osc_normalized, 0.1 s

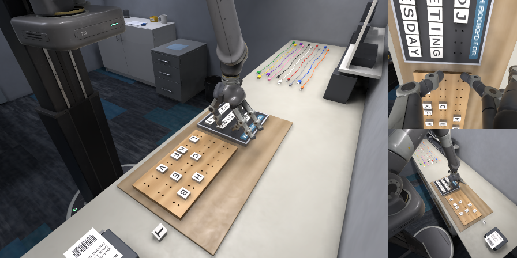R 556 180 876, 1 0 -100, 99 -17 1, 38, tips 0 -32 176, 30 123 159, 0 30 178, -30 120 161. Camera 755 -491 1373, -36 71 -60, 90 44 -2

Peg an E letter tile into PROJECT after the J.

[-0.048, -0.172, 0.009, 0.000, 0.000, 0.000, 0.50, 0.000, 0.000, 0.000, 0.000, 0.000, 0.000, 0.000, 0.000, 0.000, 0.000, -0.014, 0.013]
